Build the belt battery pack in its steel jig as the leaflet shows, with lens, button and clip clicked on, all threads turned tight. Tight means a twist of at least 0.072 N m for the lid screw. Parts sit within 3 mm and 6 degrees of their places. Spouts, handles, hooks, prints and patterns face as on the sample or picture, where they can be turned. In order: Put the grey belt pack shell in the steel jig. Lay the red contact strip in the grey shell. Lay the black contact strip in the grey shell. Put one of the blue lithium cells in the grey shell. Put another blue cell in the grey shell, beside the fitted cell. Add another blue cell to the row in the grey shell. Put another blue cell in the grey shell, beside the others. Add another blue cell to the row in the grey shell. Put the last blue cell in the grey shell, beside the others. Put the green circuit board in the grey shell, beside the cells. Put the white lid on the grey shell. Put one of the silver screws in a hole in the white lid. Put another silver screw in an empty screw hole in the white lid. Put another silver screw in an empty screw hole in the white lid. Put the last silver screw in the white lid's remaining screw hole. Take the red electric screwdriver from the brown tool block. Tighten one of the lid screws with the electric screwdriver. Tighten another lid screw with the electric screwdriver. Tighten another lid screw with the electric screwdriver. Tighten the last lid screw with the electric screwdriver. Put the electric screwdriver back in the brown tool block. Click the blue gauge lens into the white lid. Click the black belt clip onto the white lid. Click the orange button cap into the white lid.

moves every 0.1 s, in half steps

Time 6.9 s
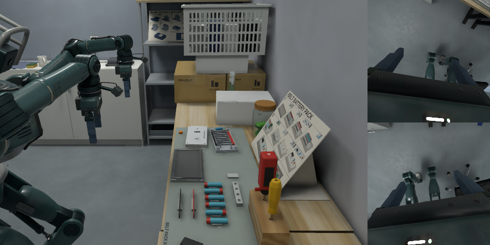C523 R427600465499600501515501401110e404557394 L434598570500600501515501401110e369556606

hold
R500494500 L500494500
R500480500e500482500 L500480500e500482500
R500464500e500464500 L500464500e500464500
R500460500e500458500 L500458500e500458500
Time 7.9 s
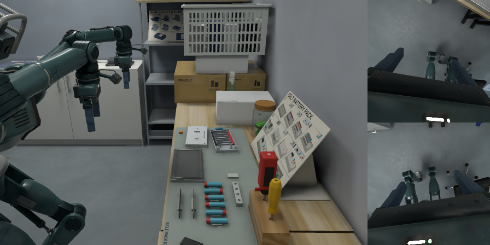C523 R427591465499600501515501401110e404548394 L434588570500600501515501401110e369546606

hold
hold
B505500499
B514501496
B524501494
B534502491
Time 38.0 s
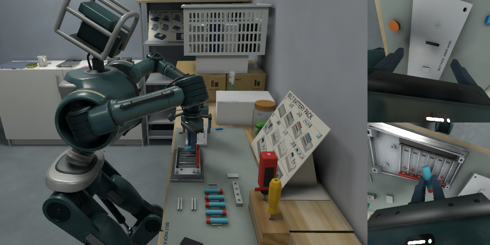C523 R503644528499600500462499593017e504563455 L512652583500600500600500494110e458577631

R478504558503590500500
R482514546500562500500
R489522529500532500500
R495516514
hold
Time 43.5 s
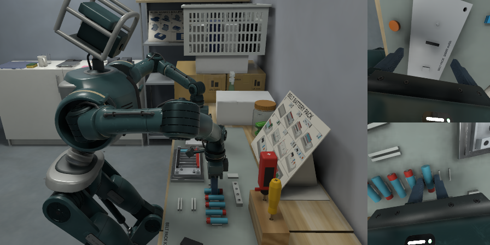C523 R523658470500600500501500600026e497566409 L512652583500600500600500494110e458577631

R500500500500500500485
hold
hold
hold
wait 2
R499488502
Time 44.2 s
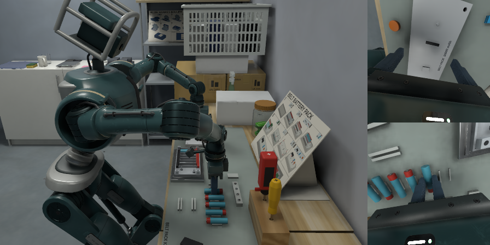C523 R523658470500600500501500600017e497566409 L512652583500600500600500494110e458577631

R499472502e494478498
R498452506503500500500
R493442517504500501500
R481450551507500500500
R471466582510500500500
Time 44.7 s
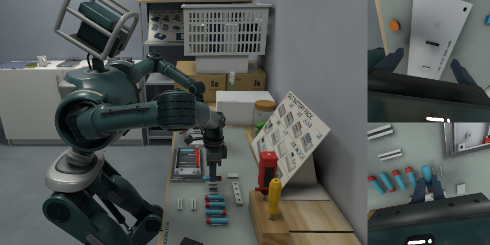C523 R520646475500600504501496600017e495560409 L512652583500600500600500494110e458577631

R465482601513500499500
R462494605514500500500e524498559
R460500604514500500500e523500565
R462500603514500500500e520504568
R463500604514500500500
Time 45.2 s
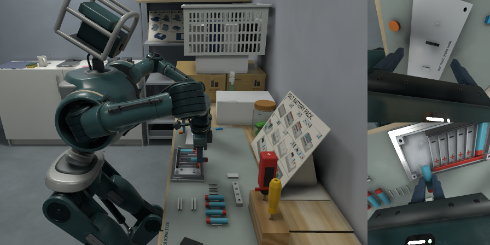C523 R510644504500599516501484599017e501559426 L512652583500600500600500494110e458577631

R463500604513500499500
R463502604513500499500
R465504598513500499500
R475514570510500500500
R486522537
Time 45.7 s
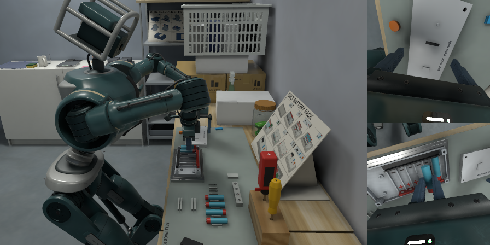C523 R501645528500597525501475597017e505563445 L512652583500600500600500494110e458577631

R495516514
hold
hold
hold
hold
R500506500
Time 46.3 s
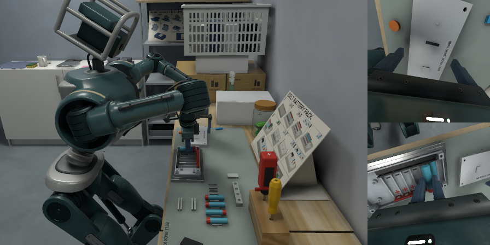C523 R500647531500596527501473596017e505564447 L512652583500600500600500494110e458577631

R500512500
R500514500
R500516500
R500516500
R500514500
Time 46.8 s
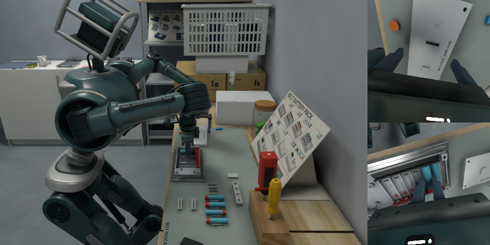C523 R500652531500596527502473596017e505566448 L512652583500600500600500494110e458577631

R501510498
hold
hold
R500502500500500500510
R500502500500500500505
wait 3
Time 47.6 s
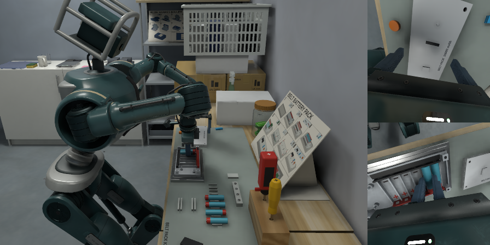C523 R500652531500596527502473596017e505567448 L512652583500600500600500494110e458577631

hold
hold
hold
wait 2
R501492498
R502480494
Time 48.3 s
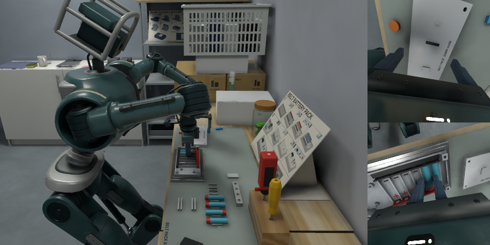C523 R500651531500596527502473596022e505567448 L512652583500600500600500494110e458577631

R506468477498500499500
R514468456496500499504
R523478430493500500500e493476444
R528492412492500501500e490480434
R529498403489500502500e488488428
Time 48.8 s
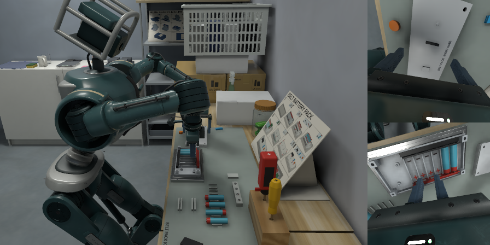C523 R505646514500598521502479598026e504561435 L512652583500600500600500494110e458576631

R529500400489500502500e485494428
R531500402490500500500
R529502403488500499500
R529502403487500501500
R532500403489500502500
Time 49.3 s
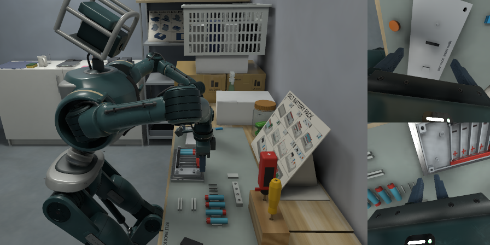C523 R514646486499599511501489599026e498560415 L512652583500600500600500494110e458576631

R531500404490500500500
R529502403488500499500
R530508406487500501500
R527518416490500500500e478504465
R517528446493500500500
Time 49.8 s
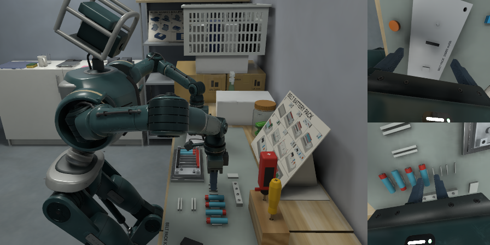C523 R522649462499600502501498600026e491561401 L512652583500600500600500494110e458577631

R507532476496500499500
R502522494
R500508500
hold
hold
R500506500
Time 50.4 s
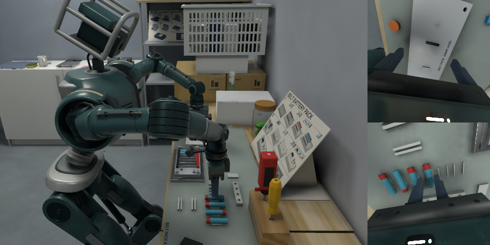C523 R522652460499600501501499600026e491563401 L512652583500600500600500494110e458577631

R500514500498500499500
R500518500
R502518501
R500518500
R500514500e502516497
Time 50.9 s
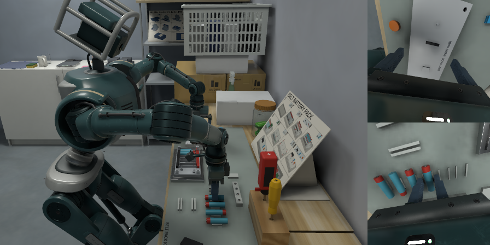C523 R523656460500600500501500600026e492565402 L512652583500600500600500494110e458577631

hold
R500502500
hold
R500500500500500500485
R500500500
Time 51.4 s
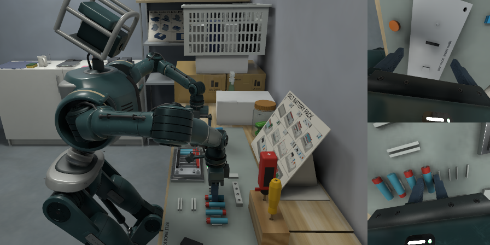C523 R522658461500600500501500600025e492567401 L512652583500600500600500494110e458576631

hold
hold
hold
hold
R500488500
R499474502500498500500
